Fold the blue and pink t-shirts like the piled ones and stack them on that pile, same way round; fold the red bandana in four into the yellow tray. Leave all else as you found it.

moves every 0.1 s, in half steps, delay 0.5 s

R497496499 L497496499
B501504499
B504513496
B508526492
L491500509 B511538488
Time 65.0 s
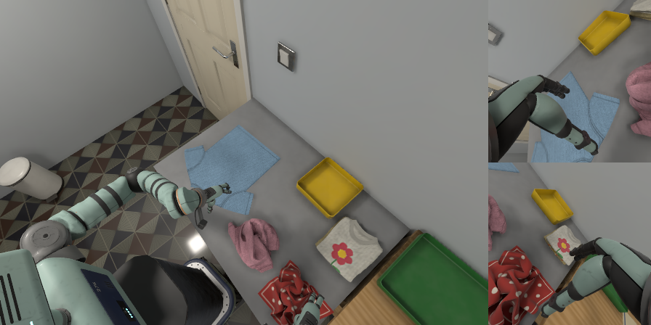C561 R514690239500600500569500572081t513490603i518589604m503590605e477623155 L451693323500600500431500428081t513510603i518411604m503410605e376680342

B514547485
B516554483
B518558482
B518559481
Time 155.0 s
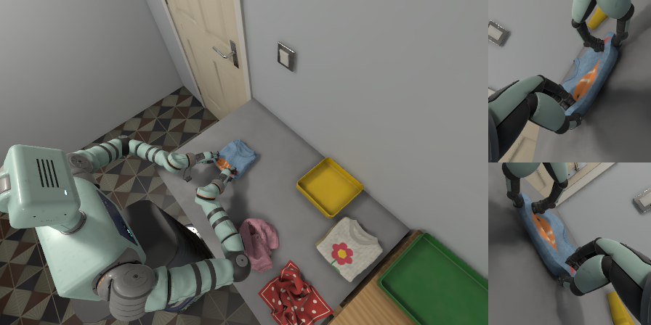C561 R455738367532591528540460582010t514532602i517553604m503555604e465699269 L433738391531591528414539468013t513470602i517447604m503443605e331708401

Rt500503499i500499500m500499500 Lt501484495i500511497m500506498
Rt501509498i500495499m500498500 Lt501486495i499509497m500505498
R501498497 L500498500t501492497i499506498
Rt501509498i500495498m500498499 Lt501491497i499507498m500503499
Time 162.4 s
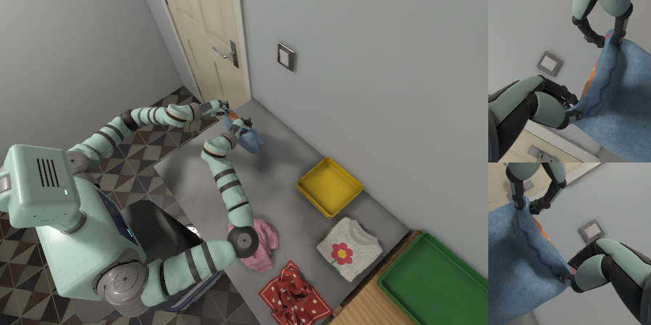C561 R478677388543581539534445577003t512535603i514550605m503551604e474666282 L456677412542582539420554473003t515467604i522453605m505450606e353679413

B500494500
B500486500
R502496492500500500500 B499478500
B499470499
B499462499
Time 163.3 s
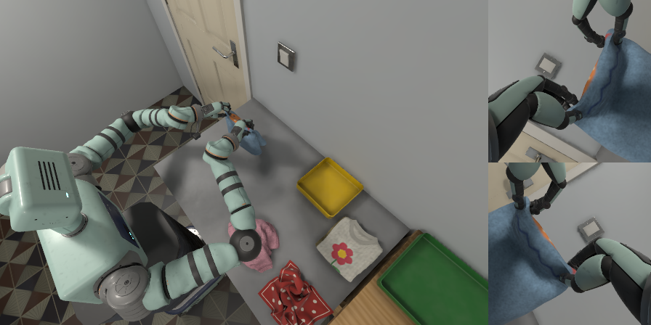C561 R481677385543582538534446577003t512535603i514550605m503551604e477666278 L459677409542582538420554473003t515467604i522453605m505450606e357679409

B498436499
B498433499
B498431499
B497430499
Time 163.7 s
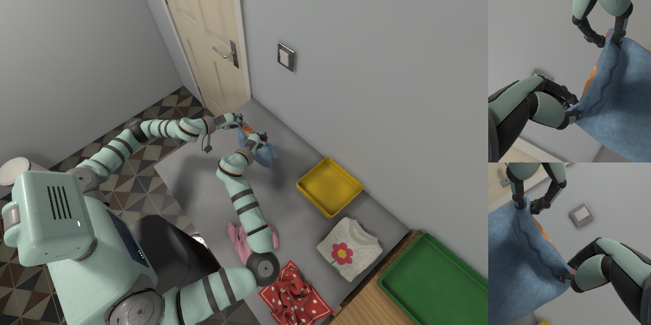C561 R493677368543582538534446577003t512535603i514550605m503551604e489666262 L472677393542582538420554474003t515467604i522453605m505450606e369679393

B497430499
R496496497 B498431499
B498433499
B498435499
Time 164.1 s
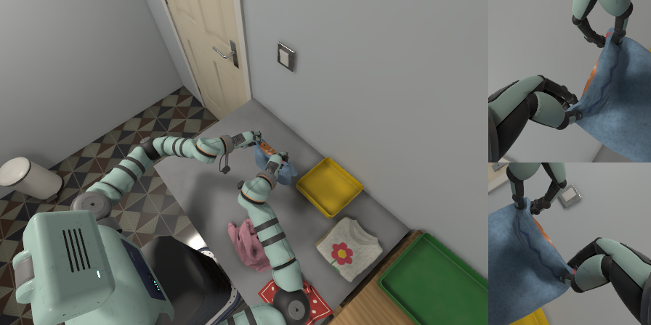C561 R511677346543582538534446577003t512535603i514550605m503551604e505666240 L489677370542582538420554474003t515467604i522453605m505450606e386679371

B498440499
B498445499
B498450499
B499456499
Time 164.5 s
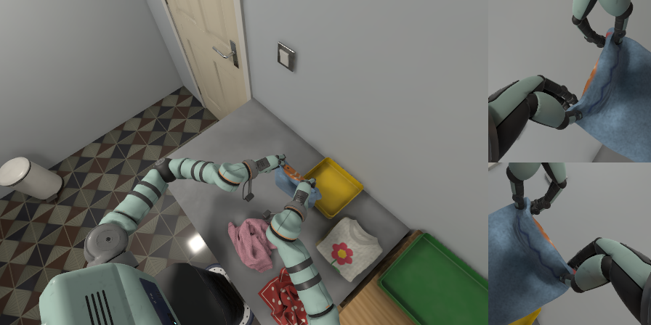C561 R532677317543582538535446576003t512535603i514550605m503551604e528666209 L510677342543582538420554474003t515467604i522453605m505450606e409679341

B499463499
B499470500
B499478500
B499486500
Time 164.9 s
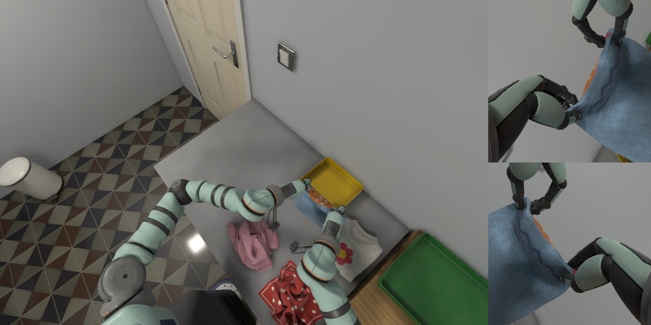C561 R546677298543582538535446576003t512535603i514550605m503551604e540666193 L525677323542582538420554474003t515467604i522453605m505450606e421679325

hold
hold
hold
hold
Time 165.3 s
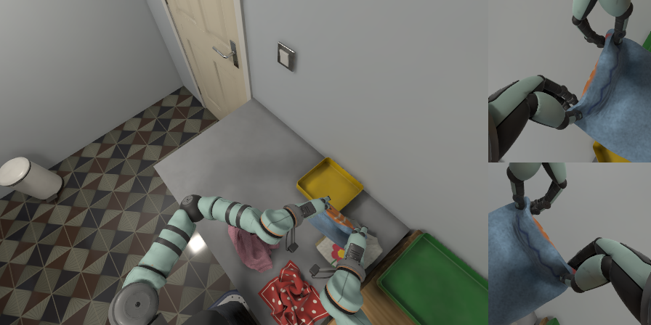C561 R557677284543582538535446576003t512535603i514550605m503551604e551666178 L536677308542582538419554474003t515467604i522453605m505450606e433679310

hold
hold
hold
hold
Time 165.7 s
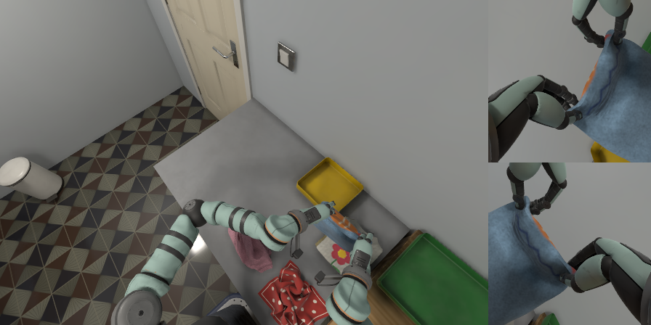C561 R558677282544582538535446576003t512535603i514550605m503551604e552666177 L537677306543582538420554474003t515467604i522453605m505450606e434679309

hold
hold
hold
R507496496 L507496496
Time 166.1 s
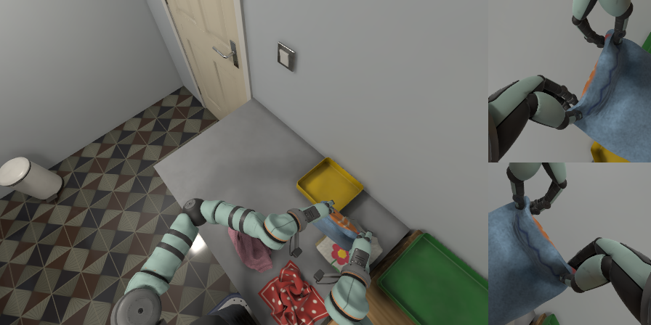C561 R558677282544582538535446576003t512535603i514550605m503551604e552666177 L537677306543582538420554474003t515467604i522453605m505450606e434679309

R513496495 L513496495
R518496495 L518496495
R519498494 L520496496502502499500
R522498495502502499500 L520498496
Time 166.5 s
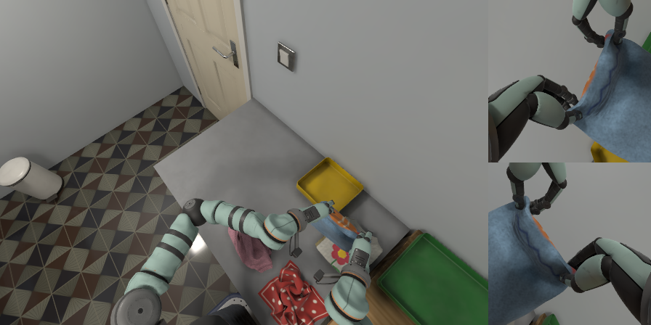C561 R558677282544582538535446576003t512535603i514550605m503551604e552666177 L537677307543582538420554474003t515467604i522453605m505450606e434679309

R522496495 L520498496
R523496496 L523496496
R523496496 L524496498501500497500
R523496496502500499500 L524498498
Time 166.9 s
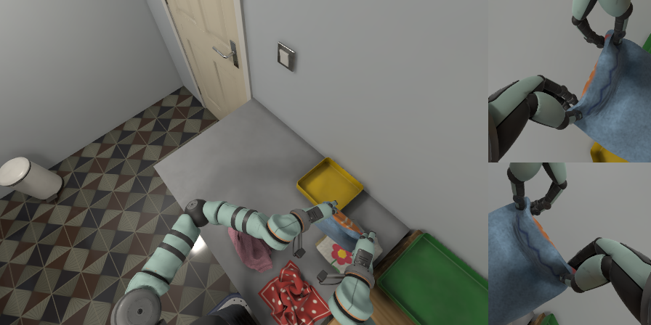C561 R561677282544582538535446576003t512535603i514550605m503551604e552666176 L540677306543582538420554474003t515467604i522453605m505450606e436679308

R526498497501502497500 L524496498502502499500
R527498499 L527496499
R527496499 L527498499
R527498499502500499500 L527498499501502497500
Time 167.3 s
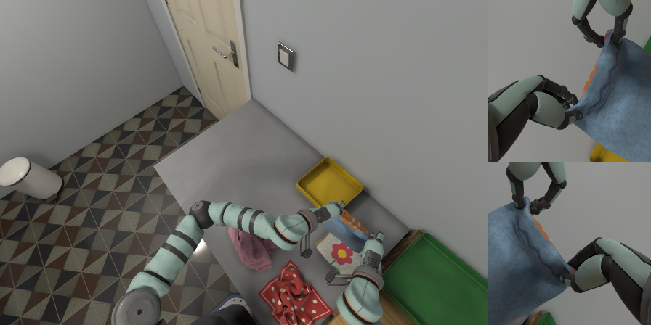C561 R566677281544581538535445576003t512535603i514550605m503551604e553665174 L545677306543582538419554475003t515467604i522453605m505450606e440678306

R528498501502502499500 L528496501
R528498501502502499500 L527498503
R529498502 L528498505502502499500
R528498505 L528498505503502498500
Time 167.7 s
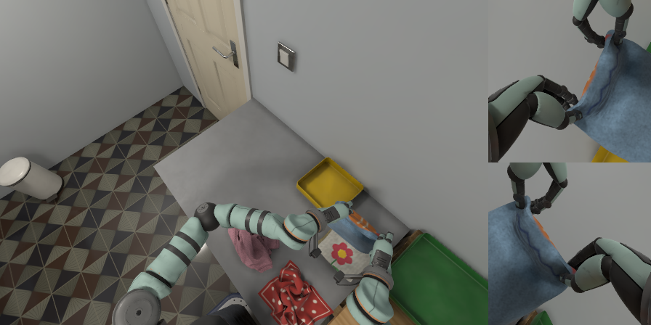C561 R573677281545581538535445575003t512535603i514550605m503551604e553665173 L552678306544581538420555476003t515467604i522452605m505450606e446677303

R526498506502502499500 L528498505
R526498506 L526498506501500497500
R526498506501502497500e496492514 L525498509501502497500
R524500510 L525498511
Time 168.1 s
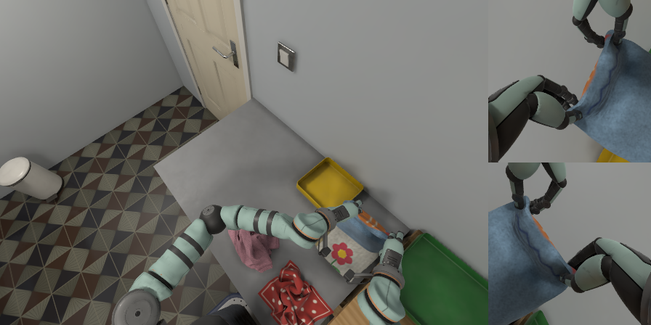C561 R579678281546580538536444575003t512535603i514550605m503551604e553665173 L558678306545581538420555477003t515467604i522452605m505450606e450676301

R523500512502500499500 L524498510
R523498512502500499500 L523500512501502497500
R523500512502502499500 L522500515503502496500
R523504517503502496500 L523502517
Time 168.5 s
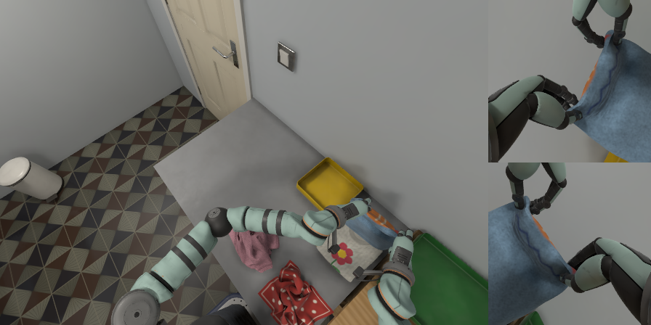C561 R586678283547580538536443574003t512535603i514550605m503551604e553664175 L565678308546580539420557478003t515467604i522452605m505450606e455674298

R524506519 L524504519503500498500
R525508520503500496500 L525508520503500496500
R524510519 L523512521
R515514515503500498500 L516514516503500496500
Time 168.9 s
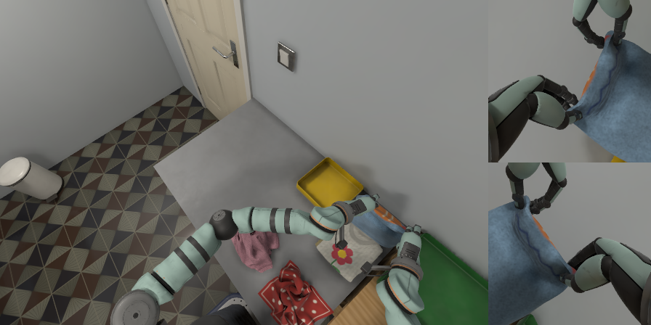C561 R592679286547579539536443573003t512535603i514550605m503551604e551663179 L571679311548579538421558480003t515467604i522452605m505450606e459672295

R506516506 L508516510
R499520498501500497500 L498520501
R492524493 L492522493
R487524489 L487522489
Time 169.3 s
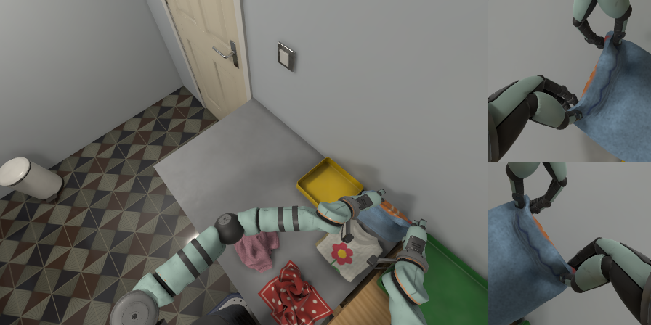C561 R598681291549578539535441572003t512535603i514550605m503551604e548663186 L578681316549578539422559481003t515467604i522452605m505450606e465669291

R483520486 L484520488e491516505
R483516486 L483518486e490514506
R483514486 L482514487
R482512485 L481514486
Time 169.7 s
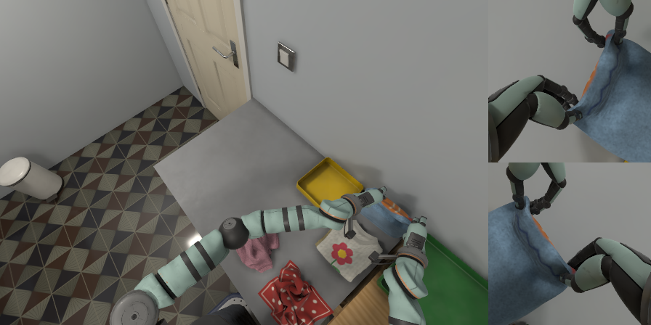C561 R600685293550577540534440572003t512535603i514550605m503551604e547665187 L580685318550577540422560481003t515467604i522452605m505450606e466670289

R482510485 L482510485
R482508485 L481508486
R481506486e505506488 L481506486
R480504484 L481506486
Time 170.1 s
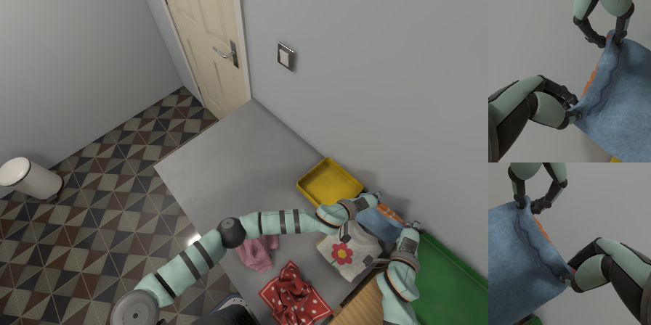C561 R597691290550576540534439572003t512535603i514550605m503551604e548671183 L577691316550577540423560481003t515467604i522452605m505450606e462676291

R481504483 L480504484
R482502485 L481502486
R483500486 L482500487
R483500486 L483500486
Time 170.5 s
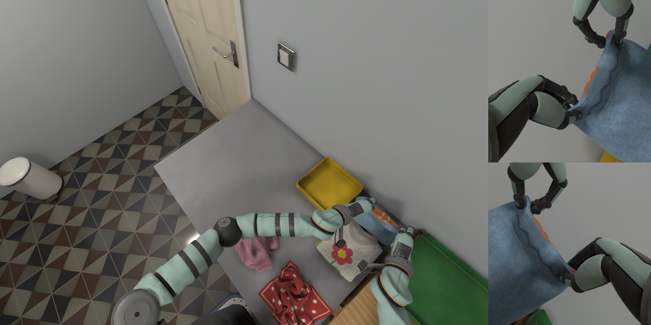C561 R594694288550576540534439572003t512535603i514550605m503551604e549674180 L574693313550577540423560481003t515467604i522452605m505450606e459679292

R484498488 L484498488
R489498492 L489498492
hold
hold
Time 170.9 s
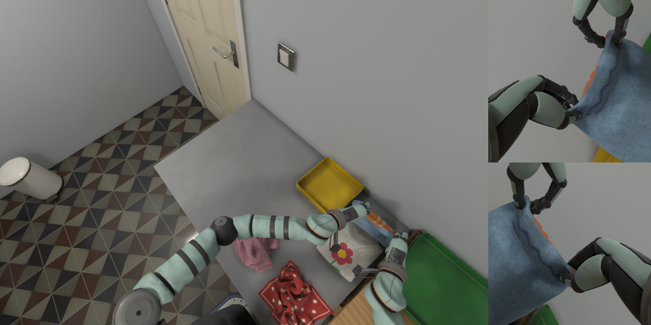C561 R590695285550576540534439572003t512535603i514550605m503551604e550676176 L570695310550577540422560481003t515467604i522452605m505450606e456683294

R499496498
hold
hold
hold
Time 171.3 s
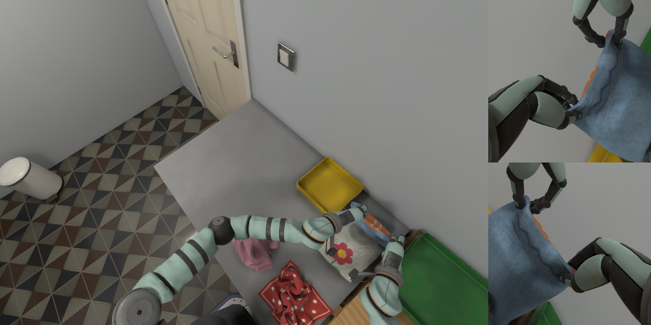C561 R588696283550576540534439572003t512535603i514550605m503551604e551677174 L567696308550577540423560481003t515467604i522452605m505450606e454685295

hold
hold
hold
hold
